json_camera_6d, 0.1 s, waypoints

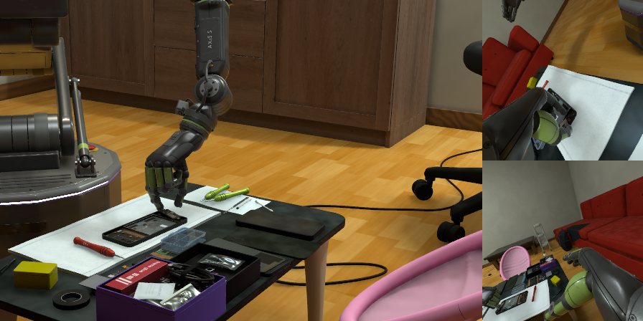R -567 -84 1221, 84 45 30, 31 6 -95, 96, tips 15 -12 123, 21 106 124, 4 106 125, -13 107 122, -28 104 102. L -138 79 1453, 6 99 14, 85 -13 51, 12, tips 15 -28 124, 15 -65 126, 7 -44 74, -10 -40 66, -21 -39 59. Camera 796, 2 -96 -28
{"right": {"position": [-0.567, -0.084, 1.221], "rotation": [0.442, -0.892, 0.093, 0.312, 0.056, -0.948], "gripper": 0.096, "thumb": [0.015, -0.012, 0.123], "index": [0.021, 0.106, 0.124], "middle": [0.004, 0.106, 0.125], "ring": [-0.013, 0.107, 0.122], "little": [-0.028, 0.104, 0.102]}, "left": {"position": [-0.138, 0.079, 1.453], "rotation": [-0.521, -0.089, 0.849, 0.852, -0.125, 0.509], "gripper": 0.012, "thumb": [0.015, -0.028, 0.124], "index": [0.015, -0.065, 0.126], "middle": [0.007, -0.044, 0.074], "ring": [-0.010, -0.040, 0.066], "little": [-0.021, -0.039, 0.059]}}

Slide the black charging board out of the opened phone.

{"right": {"position": [-0.567, -0.084, 1.221], "rotation": [0.442, -0.892, 0.094, 0.312, 0.055, -0.948], "gripper": 0.096, "thumb": [0.015, -0.012, 0.123], "index": [0.021, 0.106, 0.124], "middle": [0.004, 0.106, 0.125], "ring": [-0.013, 0.107, 0.122], "little": [-0.028, 0.104, 0.102]}, "left": {"position": [-0.138, 0.080, 1.454], "rotation": [-0.525, -0.199, 0.828, 0.851, -0.116, 0.512], "gripper": 0.012, "thumb": [0.015, -0.027, 0.124], "index": [0.015, -0.065, 0.126], "middle": [0.007, -0.044, 0.073], "ring": [-0.010, -0.040, 0.066], "little": [-0.021, -0.039, 0.059]}}
